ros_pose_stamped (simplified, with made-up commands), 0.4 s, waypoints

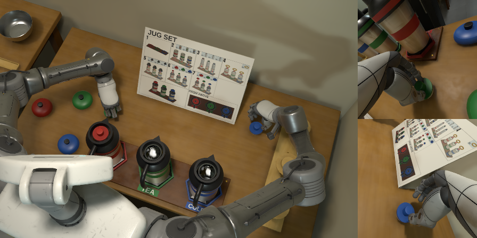R 700 -282 78, 0 0 -100, 50 86 0, 38, tips 14 24 134, 26 78 135, 7 78 135, -11 43 71. L 523 271 40, 0 0 -100, 71 70 0, 19, tips 16 -32 134, 26 -67 136, 7 -67 136, -11 -43 71. Base. Camera -18 -285 1528, 38 18 -91, 42 -91 0
right_pose: {position: {x: 0.7000, y: -0.2821, z: 0.0777}, orientation: {x: 0.262, y: 0.965, z: 0.002, w: 0.000}}
right_gripper: {position: 0.0378}
right_thumb: {thumb_x: 0.0141, thumb_y: 0.0237, thumb_z: 0.1344}
right_index: {index_x: 0.0256, index_y: 0.0779, index_z: 0.1354}
right_middle: {middle_x: 0.0071, middle_y: 0.0776, middle_z: 0.1351}
right_ring: {ring_x: -0.0106, ring_y: 0.0434, ring_z: 0.0715}
left_pose: {position: {x: 0.5225, y: 0.2713, z: 0.0398}, orientation: {x: 0.386, y: 0.923, z: 0.000, w: 0.001}}
left_gripper: {position: 0.0188}
left_thumb: {thumb_x: 0.0155, thumb_y: -0.0322, thumb_z: 0.1344}
left_index: {index_x: 0.0258, index_y: -0.0674, index_z: 0.1360}
left_middle: {middle_x: 0.0066, middle_y: -0.0670, middle_z: 0.1355}
left_ring: {ring_x: -0.0106, ring_y: -0.0431, ring_z: 0.0711}
base: {forward: 0.0000, left: 0.0000, turn_left: 0.000}

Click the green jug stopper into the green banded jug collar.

right_pose: {position: {x: 0.7002, y: -0.2822, z: 0.0774}, orientation: {x: 0.262, y: 0.965, z: 0.002, w: 0.000}}
right_thumb: {thumb_x: 0.0140, thumb_y: 0.0230, thumb_z: 0.1346}
right_index: {index_x: 0.0257, index_y: 0.0776, index_z: 0.1356}
right_middle: {middle_x: 0.0070, middle_y: 0.0779, middle_z: 0.1349}
right_ring: {ring_x: -0.0106, ring_y: 0.0427, ring_z: 0.0715}
left_pose: {position: {x: 0.5227, y: 0.2715, z: 0.0395}, orientation: {x: 0.385, y: 0.923, z: 0.000, w: 0.001}}
left_gripper: {position: 0.0024}
left_thumb: {thumb_x: 0.0167, thumb_y: -0.0415, thumb_z: 0.1320}
left_index: {index_x: 0.0246, index_y: -0.0618, index_z: 0.1342}
left_middle: {middle_x: 0.0066, middle_y: -0.0627, middle_z: 0.1335}
left_ring: {ring_x: -0.0106, ring_y: -0.0435, ring_z: 0.0670}
base: {forward: -0.0001, left: 0.0001, turn_left: 0.000}
